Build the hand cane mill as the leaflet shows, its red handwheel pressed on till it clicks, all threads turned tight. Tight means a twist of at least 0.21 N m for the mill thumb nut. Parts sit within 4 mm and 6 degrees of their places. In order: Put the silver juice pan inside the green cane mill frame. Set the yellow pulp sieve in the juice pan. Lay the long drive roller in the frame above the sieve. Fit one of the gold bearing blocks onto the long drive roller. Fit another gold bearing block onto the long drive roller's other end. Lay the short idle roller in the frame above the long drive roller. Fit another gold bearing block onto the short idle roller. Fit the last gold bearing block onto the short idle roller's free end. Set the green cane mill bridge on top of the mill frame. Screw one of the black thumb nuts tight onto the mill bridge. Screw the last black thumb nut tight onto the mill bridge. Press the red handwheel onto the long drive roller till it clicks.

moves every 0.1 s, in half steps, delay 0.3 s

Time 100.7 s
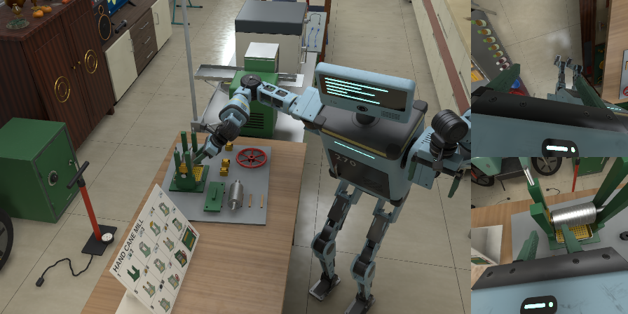C539 R449801630430571507511502599046e510754698 L638729493500600500424500565110e707702514

R546544600e580446542
R547542599501500498500e578452535
R547542599e577462530
R546542600e576470527
R544542599e575480524
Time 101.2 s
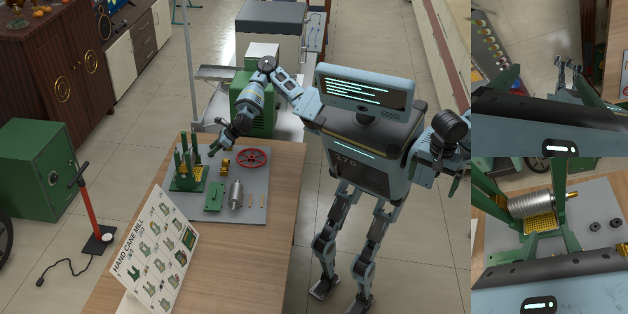C539 R462812657430571507512502599046e531739713 L638729493500600500424500565110e707702514

R546542600e574490523
R546542600e575500521
R545540598e574506518
R539536582e562510515
R529526561e545510511
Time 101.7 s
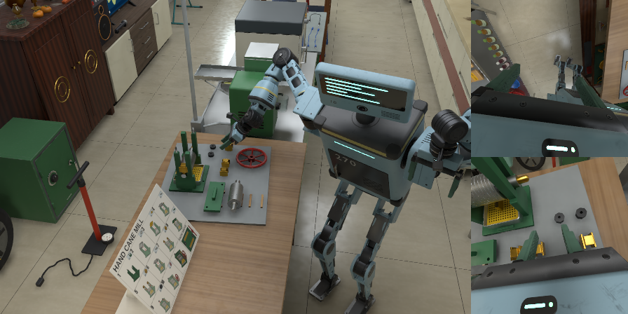C539 R474823683430571507512501599046e551732720 L638729493500600500424500565110e707702514

R515514534e526506505
Re507502500
hold
hold
hold
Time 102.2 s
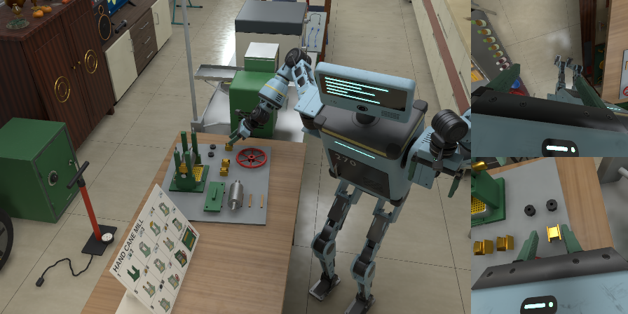C539 R482830700430571507512501599046e566735723 L638729493500600500424500565110e707702514

R494518506500502500493
R488534511499502502500
R490542508
R495538504e496540509
R500522500
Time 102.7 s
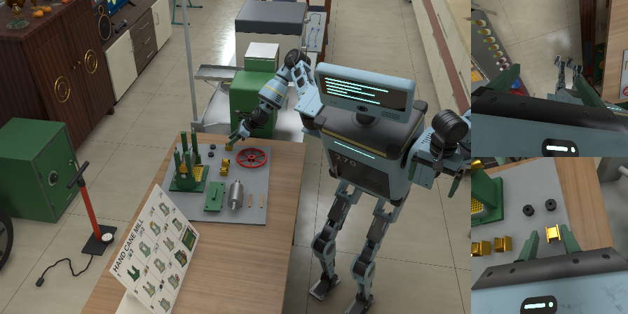C539 R481833701430571508512501599039e565736723 L638729493500600500424500565110e707702514

hold
hold
R499500502500500500479
hold
R500500500
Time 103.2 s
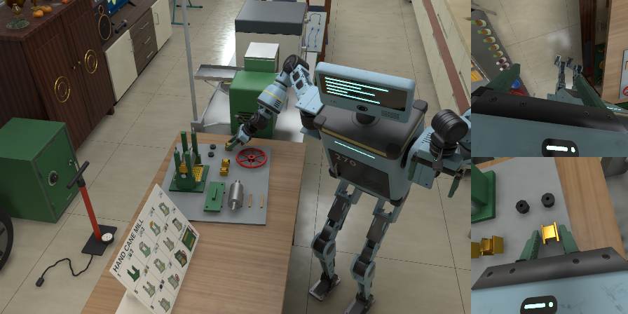C539 R480839701430571508512502599039e564744725 L638729493500600500424500565110e707701514

hold
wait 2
R500468500
R497434498
R483410486
R466402472e481414468
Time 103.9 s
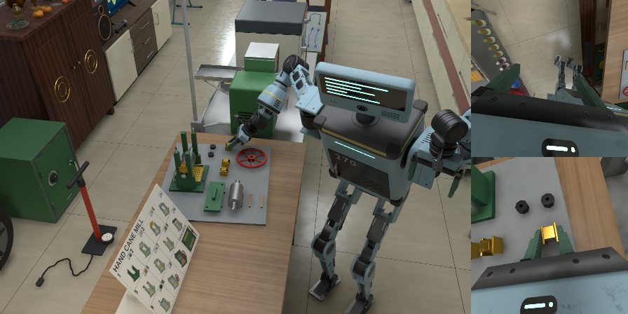C539 R480839702429570508512501599028e564744725 L638729493500600500424500565110e707701514

R453402462e469416460
R450408457500500500500e463420454
R445408456e462420446
R445408456e466420436
R445408456e470420427
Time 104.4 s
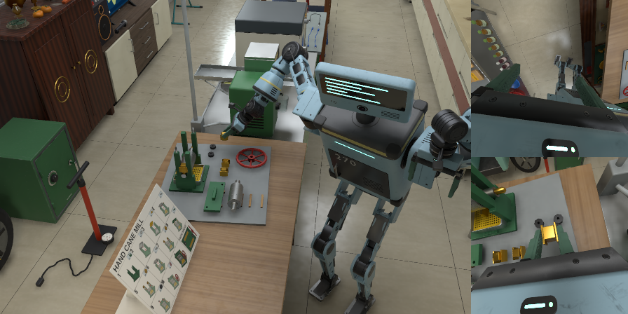C539 R474817697430571508513502599028e560723718 L638729493500600500424500565110e707701514

R446410454500498500500e472422416
R450418459e482442433
R457428464e496474471
R457432467e499496494
R447430460e487506501
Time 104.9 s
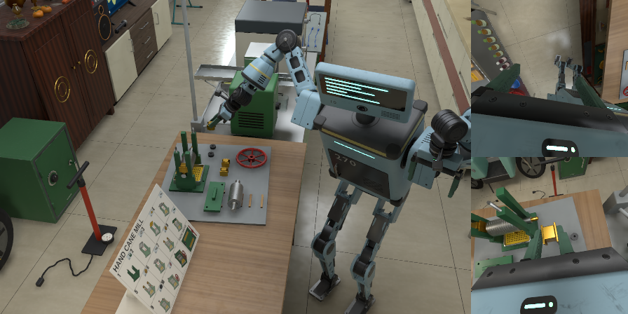C539 R459793685430571508512502599028e551700699 L637729493500600500424500565110e707702514

R435440447500500500500e463526512
R427474437e435558526
R432512443500500500500e421574529
R459542468e440558518
R486546488
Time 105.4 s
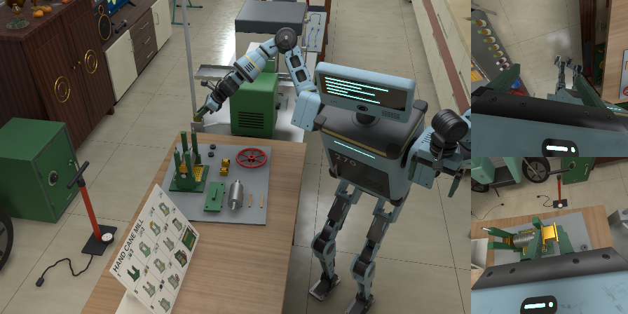C539 R445774673431572507512502599028e546699695 L638729493500600500424500565110e707701514

R502530497
hold
R503500499
hold
hold
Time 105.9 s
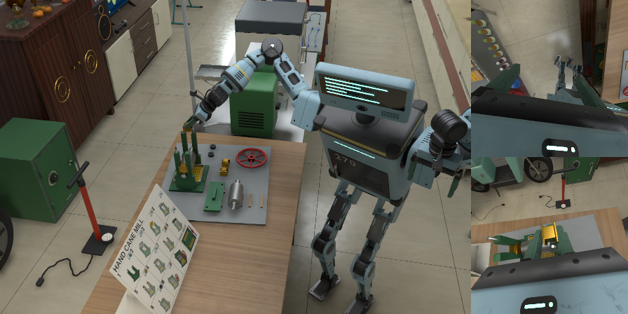C539 R436782665431572507512502599028e533711699 L637729493500600500424500565110e707702514

hold
hold
hold
R502498501
hold
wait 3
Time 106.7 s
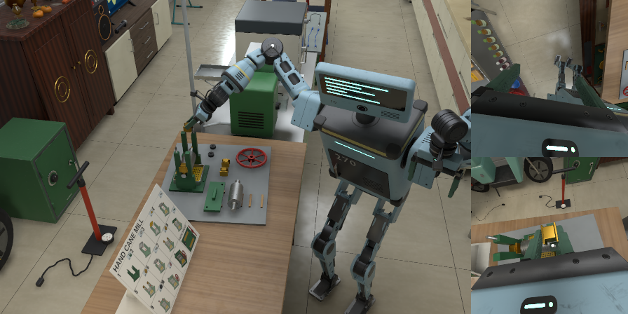C539 R436782665431572507512501599028e533711699 L637729493500600500424500565110e707701514

hold
R499508502
R497516501499500502500
R497522501
R500524500
R501532498
R501542498
R500554500
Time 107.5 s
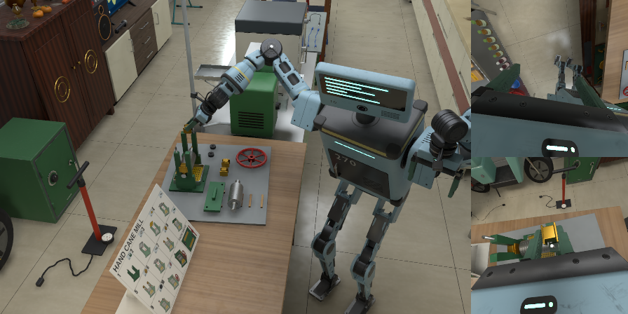C539 R436785665430571507512502599028e532712700 L637729493500600500424500565110e707701514

R500560500
R501562498
R501560498
R501550498
R501538498
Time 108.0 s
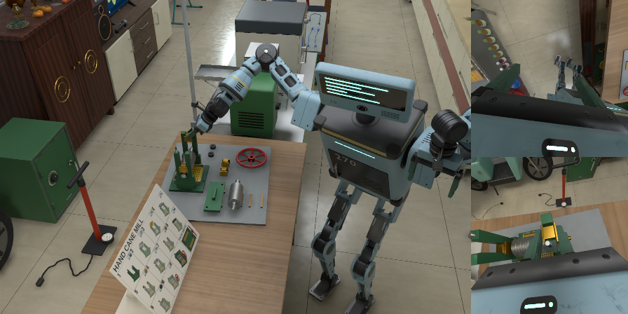C539 R436798665430571507512502599028e527719701 L637729493500600500424500565110e707701514

R501524498
R501512498
hold
hold
hold
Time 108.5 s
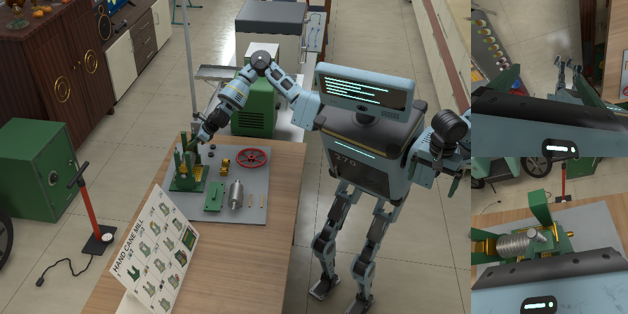C539 R436810665430571507512502599028e523727702 L637729493500600500424500565110e707702514

R501500498500500500512
hold
hold
hold
R499500502
hold
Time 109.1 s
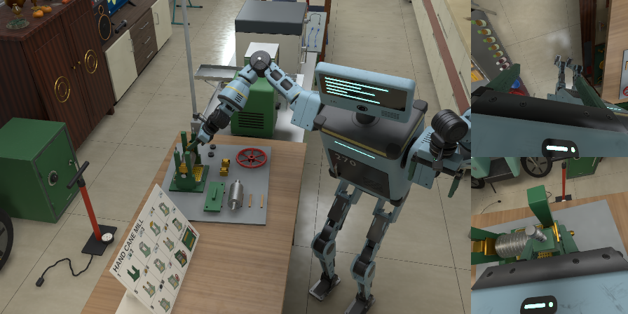C539 R436811665430571507512502599040e522727702 L638729493500600500424500565110e707701514

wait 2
R526478498e522482507
R550456493e541462511
R575446485497506498500e549452509
R584456475493514496535e542460506
R576488455486532488500
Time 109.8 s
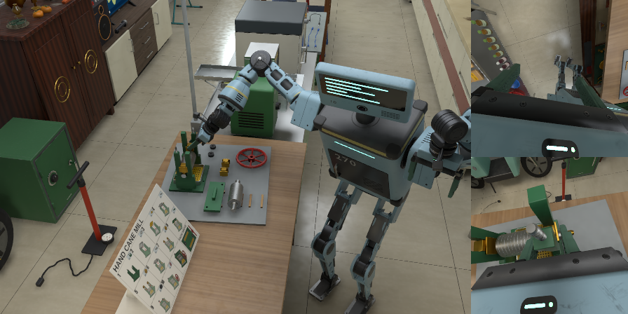C539 R438809665430571507512502599040e524726702 L637729493500600500424500565110e707702514

R561522437479550481500
R553540425474558478500
R550540425474558478500
R552538426474558478500
R553536425473558479500
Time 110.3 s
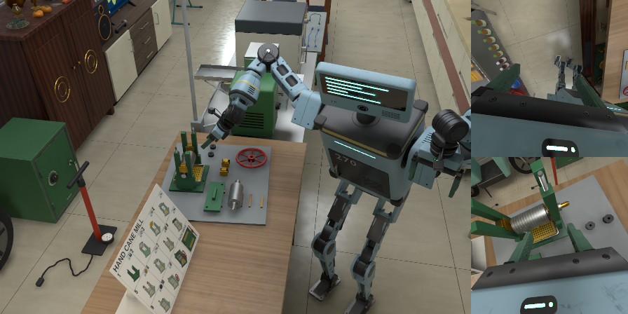C539 R457802655439578515534510593075e528721702 L638729493500600500424500565110e707702514

R552538422473558479500
R552538422474558478500
R552536422476558479500
R552536422475558481500
R552536419473558479500e478590457
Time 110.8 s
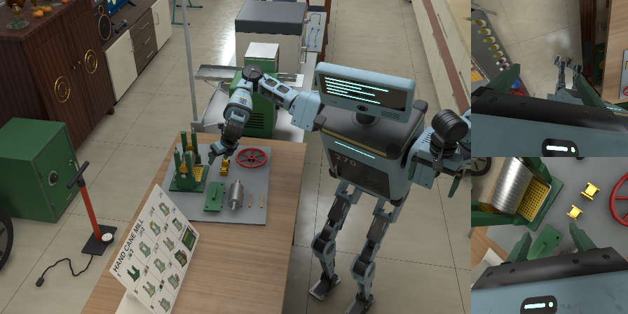C539 R471813634466592519580517558075e510745696 L638729493500600500424500565110e707702514

R549532420475556481500e485572458
R541528431478546483500
R532522449483536486500
R518512473491520492500
R507502490497506498500
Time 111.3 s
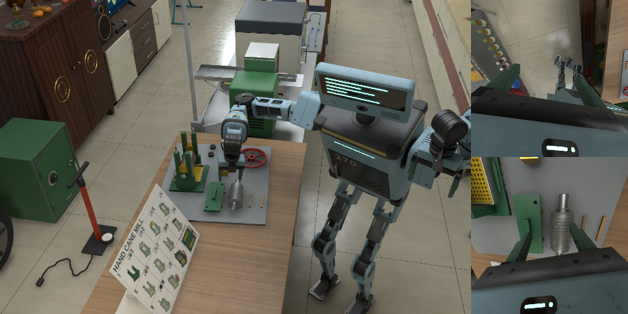C539 R485822613493599507600507506075e502773685 L638729493500600500424500565110e707702514

hold
hold
hold
R499520504500500500494
R501542510
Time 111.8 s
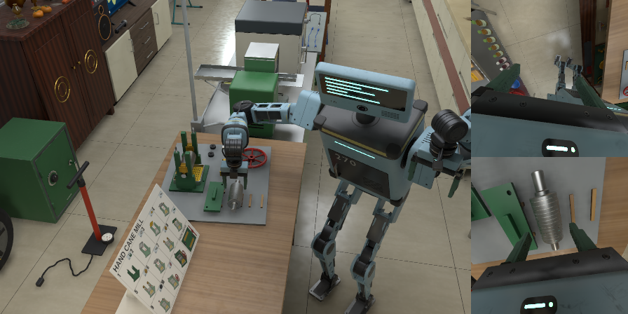C539 R490825606500600500599500489075e502778682 L638729493500600500424500565110e707701514

R501552510
R501552506
R502550501
R500542500500502500500
R500524500
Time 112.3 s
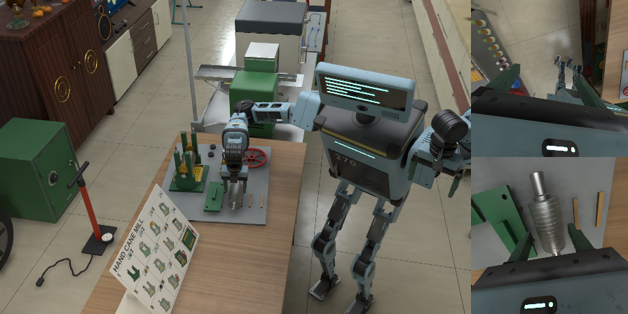C539 R490833607500600500599500488069e503778683 L638729493500600500424500565110e707701514

hold
R500500500
R500500500500500500475
hold
hold
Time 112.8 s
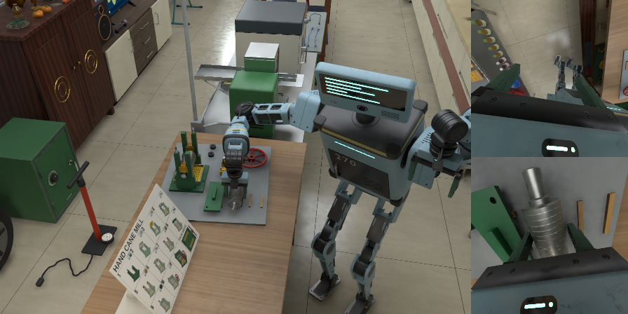C539 R490840607500600500599500488069e504781683 L638729493500600500424500565110e707701514

hold
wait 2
R500464500
R496428502499500502500
R474394514499500512500
R454380532502500518500
